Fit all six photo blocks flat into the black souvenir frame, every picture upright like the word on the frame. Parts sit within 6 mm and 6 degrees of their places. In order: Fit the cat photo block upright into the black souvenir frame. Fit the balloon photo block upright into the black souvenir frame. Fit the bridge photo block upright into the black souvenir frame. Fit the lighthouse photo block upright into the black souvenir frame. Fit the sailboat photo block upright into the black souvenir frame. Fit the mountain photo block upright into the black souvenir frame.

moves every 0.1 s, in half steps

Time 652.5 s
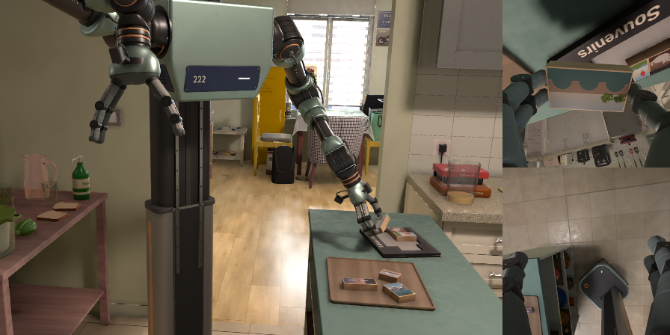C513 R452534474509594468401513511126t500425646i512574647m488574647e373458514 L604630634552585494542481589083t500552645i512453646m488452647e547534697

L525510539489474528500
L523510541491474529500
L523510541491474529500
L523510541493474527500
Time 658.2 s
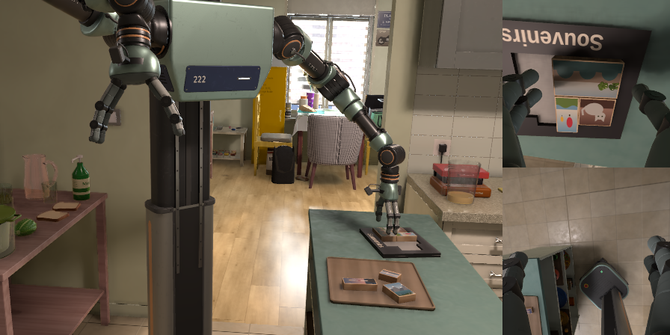C513 R452535474508594468401513511126t500425646i512574647m488574647e373457514 L618639659500600501488499599101t500560645i512441647m488442647e571525690

hold
L494494491499506494500t500506500i500494500m500493500
L486490477496514487500
L478484463496522479500i500495500
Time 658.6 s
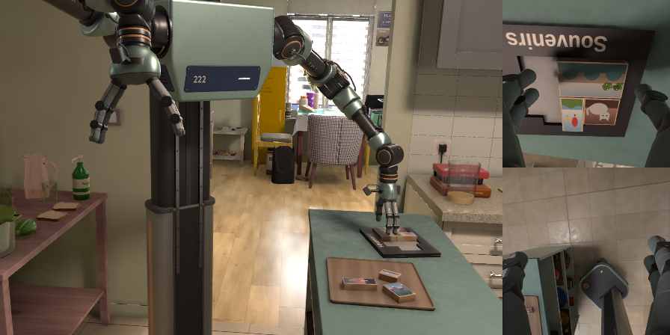C513 R452534474508594468401513511126t500425646i512574647m488574647e373457514 L617638656504600500492501600110t500565645i512437647m488437647e571523691

L474480455497524473500
L471478450497526471500
L471480448497528471500
L473480448499528471500
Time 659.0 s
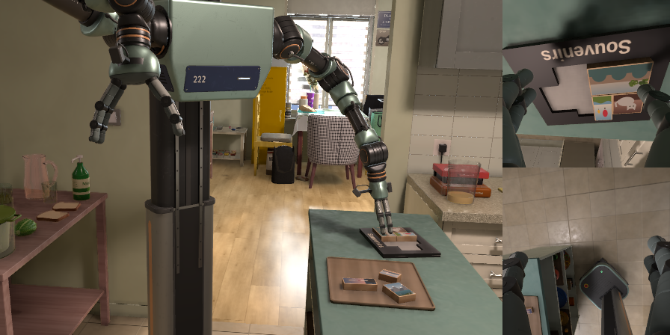C513 R452535474508594468401513511126t500425646i512574647m488574647e373457514 L613634646522597496511502599114t500566645i512435647m488435647e570518693

L474480451501526472500
L474480451503526470500
L474482451503524470500
L473480448504524468500
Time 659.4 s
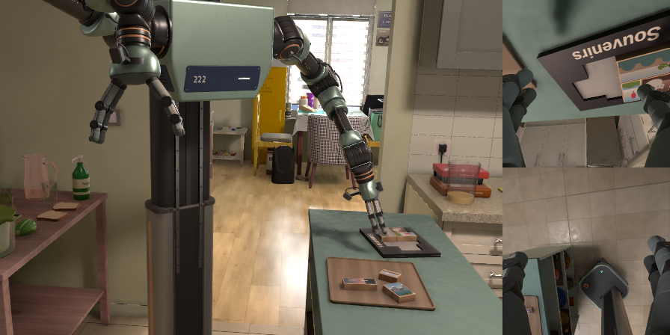C513 R452535474508594468401513511126t500425646i512574647m488574647e373457514 L608630636540591492529496596114t500566645i512435647m488435647e561525696

L474480451506524469500
L474480451508524469500
L475480449508524469500
L473482448510522469500
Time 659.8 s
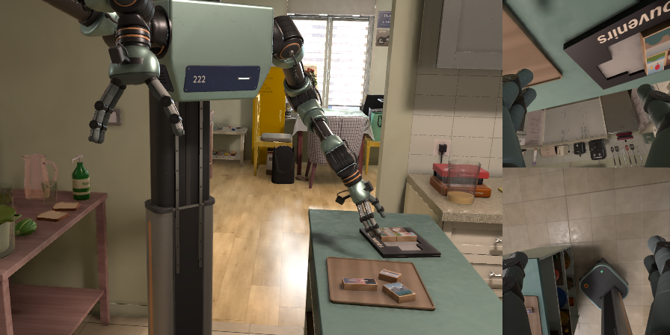C513 R452534474508594468401513511126t500425646i512574647m488574647e373457514 L603626625557581487542484589114t500566645i512435647m488435647e544538695

L473482448510522469500
L472486442508528477500
L468492431508534487500
L470500429511534498500
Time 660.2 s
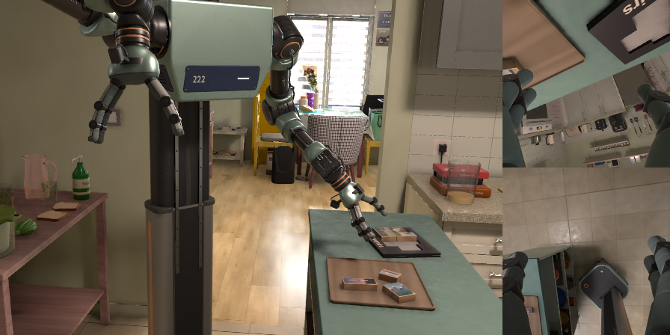C513 R451535474509594468401513511126t500425646i512574647m488574647e373457514 L597623612566572480555470578114t500566645i512435647m488435647e525549689

L471506434513532506500
L474510440520528514500
L478514445525524519500
L479516447525524519500
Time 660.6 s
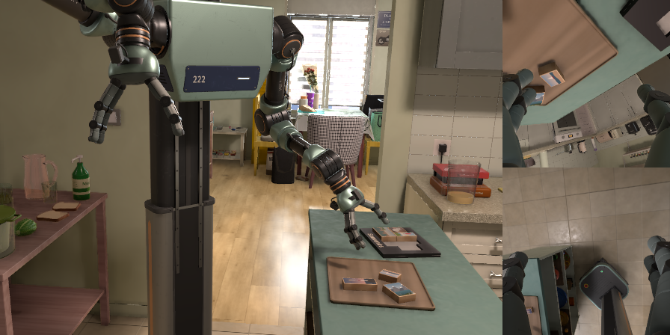C513 R452535474508594468401513511126t500425646i512574647m488574647e373457514 L592625599556580478571466562114t500566645i512435647m488435647e521557678

L479516447525524521500
L479514449522524522500
L479514447522524522500
L479516449520526522500
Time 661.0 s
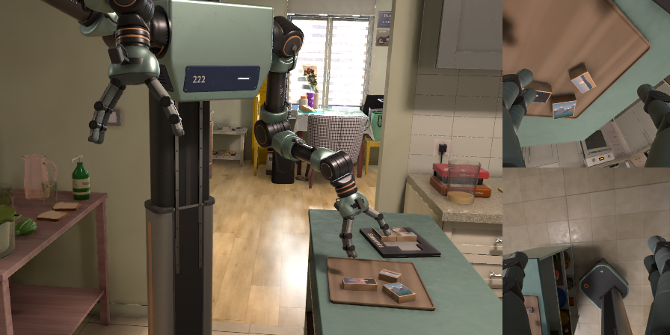C513 R452535474509594468401513511126t500425646i512574647m488574647e373457514 L587629589541590484585469543114t500566645i512435647m488435647e521565664

L481516450520526522500
L480516452518526524500
L481516450518526524500
L479516449516526525500
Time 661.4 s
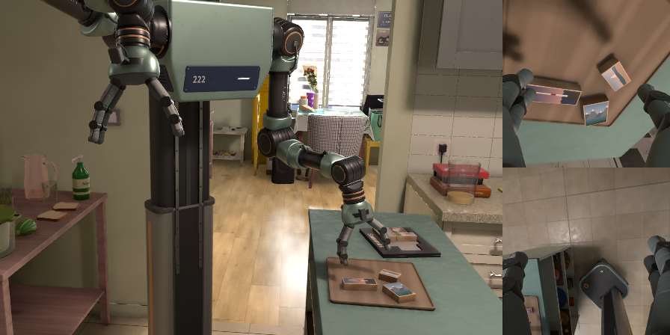C513 R452535474509594468401513511126t500425646i512574647m488574647e373457514 L583633578523597491595479523114t500566645i512435647m488435647e524569648

L479514447514528525500
L479516449514528525500
L482518452512526523500
L486518465509518518500
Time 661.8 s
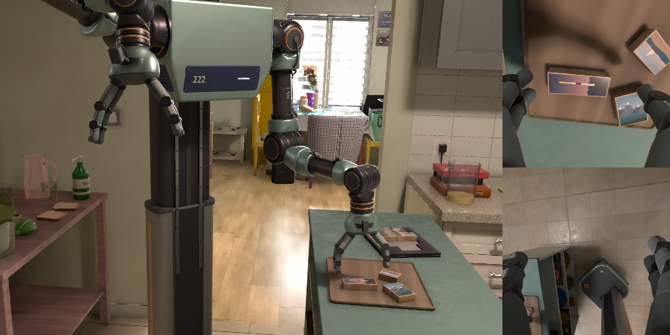C513 R452535474509594468401513511126t500425646i512574647m488574647e373458514 L578637567505600498600495502114t500566645i512435647m488435647e529570632

L491516482504510511500
L495510495
hold
hold
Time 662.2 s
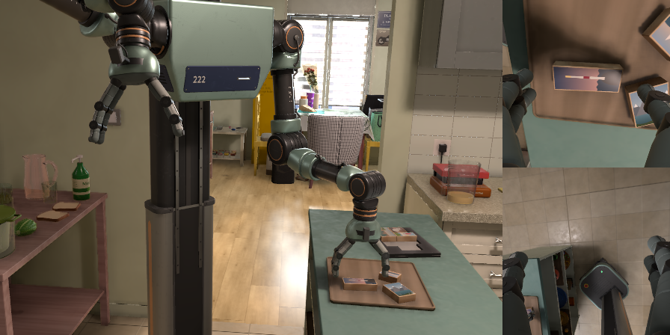C513 R452535474509594468401513511126t500425646i512574647m488574647e373458514 L577639564500600500600500497114t500566645i512435647m488435647e530570628

hold
hold
L502500502
L500502502
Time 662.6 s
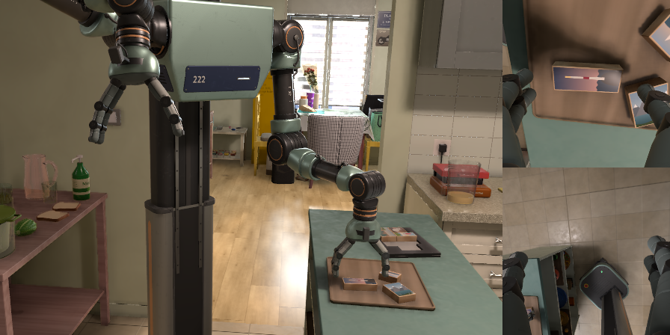C513 R452535474509594468401513511126t500425646i512574647m488574647e373458514 L577639564500600500600500498114t500566645i512435647m488435647e530570628

L497506504
L493508505500502500500
L491510504
L493514503
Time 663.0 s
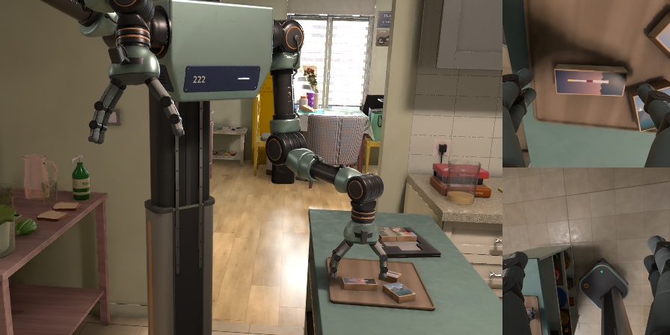C513 R452535474509594468401513511126t500425646i512574647m488574647e373458514 L576641565500600500600500497114t500566645i512435647m488435647e529570628

L497522504
L500524502
L500520502
L500510502
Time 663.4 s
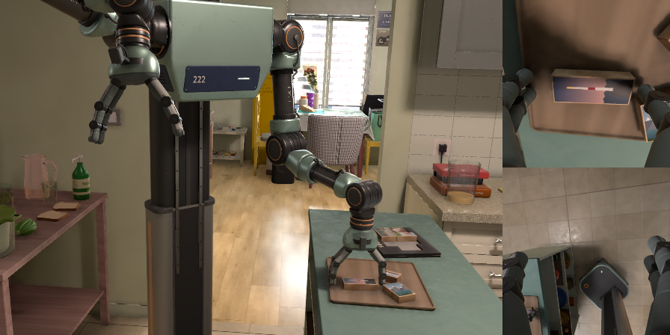C513 R452535474509594468401513511126t500425646i512574647m488574647e373458514 L575646565500600500600500497114t500566645i512435647m488435647e530570628

hold
hold
Lt500494500i500504500m500503500
Lt500493500i500505500m500504500
Li500505500m500504500
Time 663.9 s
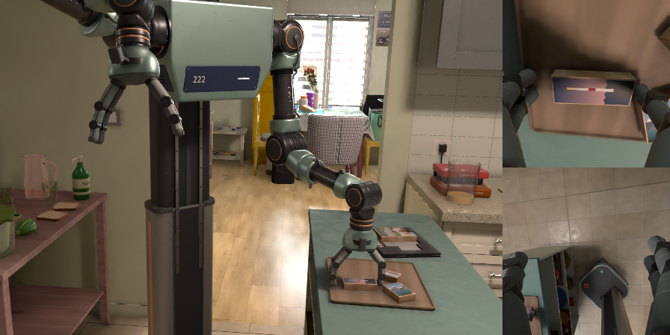C513 R452535474509594468401513511126t500425646i512574647m488574647e373458514 L575646565500600500600500497105t500561645i512439647m488438647e530570628

Li500505500m500504500
Li500505500m500504500
Lt500499500i500505500m500504500
Lt500498500i500505500m500504500
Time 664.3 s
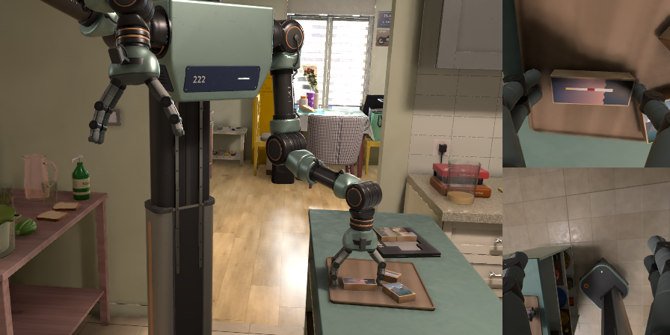C513 R452535474509594468401513511126t500425646i512574647m488574647e373458514 L575646565500600500600500497098t500559645i512445647m488443647e530570628

Lt500497500i500505500m500504500
Lt500496500i500505500m500504500
Lt500496500i500505500m500504500
Lt500496500i500505500m500504500
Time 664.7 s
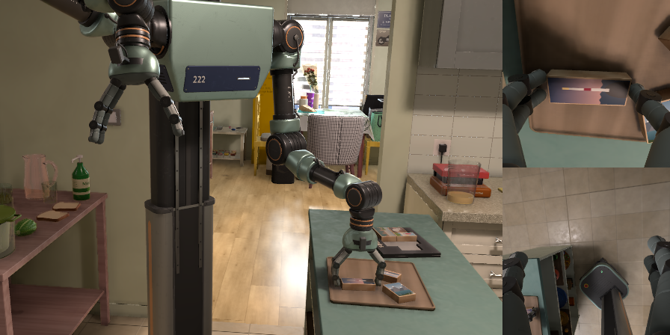C513 R452535474509594468401513511126t500425646i512574647m488574647e373458514 L575646565500600500600500497089t500555645i512450646m488447647e530570628

Lt500497500i500505500m500504500
Lt500501500i500501500m500504500
Lm500505500
Lm500505500
Lm500505500
Lt500495500i500502500m500501500
Lt500490500i500505500m500503500
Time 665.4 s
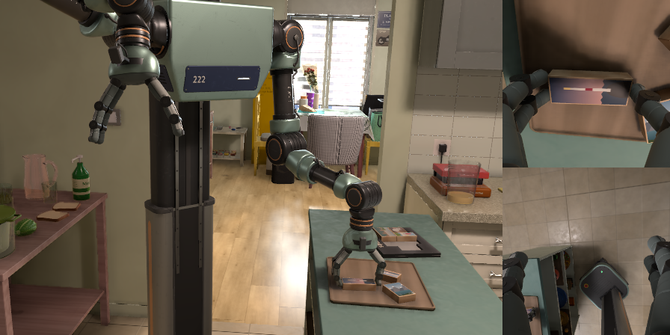C513 R452535474509594468401513511126t500425646i512574647m488574647e373458514 L575646565500600500600500497086t500556645i512452646m488453647e530570628

Lt500486500i500508500m500506500
Lt500486501i500510500m500510500
Li500511500m500511500
Lt500487500
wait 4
L502500502
hold
hold
